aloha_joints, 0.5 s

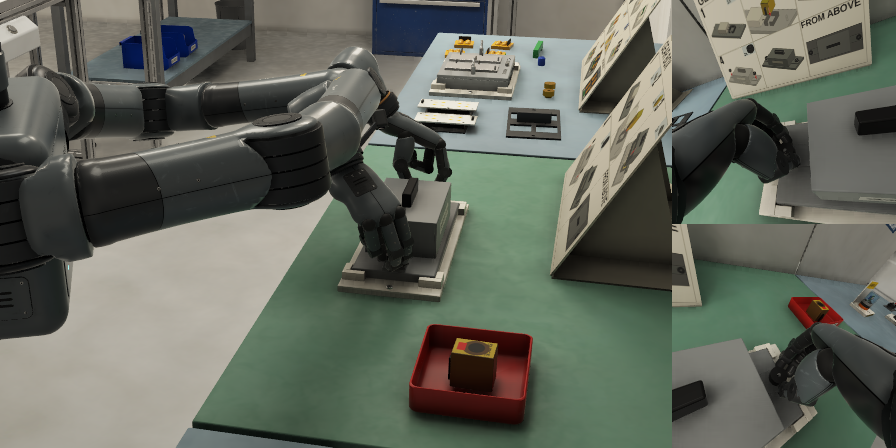R joints 96 19 -80 71 -113 109 -34, 557 52 47, 24 6 -97, 25 -97 0, 13, tips 8 32 122, 25 63 125, 6 60 124, -13 41 62. L joints 39 62 -29 100 62 -65 40, 664 279 44, 0 -23 -97, -100 0 0, 14, tips 23 -30 123, 25 -62 123, 6 -60 122, -13 -40 59. Torso joints 571. Base. Camera 236 -1214 666, 17 90 -40, 98 -19 -1
[0.677, 1.090, -0.512, 1.740, 1.080, -1.134, 0.694, 0.15, 0.023, -0.030, 0.123, 0.025, -0.062, 0.123, 0.006, -0.060, 0.122, -0.013, -0.040, 0.059, 1.681, 0.337, -1.402, 1.238, -1.977, 1.897, -0.591, 0.13, 0.008, 0.032, 0.122, 0.025, 0.063, 0.125, 0.006, 0.060, 0.124, -0.013, 0.041, 0.062, 0.571, 0.000, 0.000, 0.000]

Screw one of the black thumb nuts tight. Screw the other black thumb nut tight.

[0.976, 0.901, -0.501, 1.134, 1.669, -1.456, -0.546, 0.01, 0.017, -0.060, 0.110, 0.024, -0.050, 0.118, 0.006, -0.054, 0.120, -0.013, -0.041, 0.058, 1.679, 0.330, -1.403, 1.218, -1.983, 1.884, -0.603, 0.00, 0.017, 0.039, 0.123, 0.025, 0.058, 0.124, 0.006, 0.058, 0.123, -0.013, 0.041, 0.061, 0.571, 0.000, 0.000, 0.000]
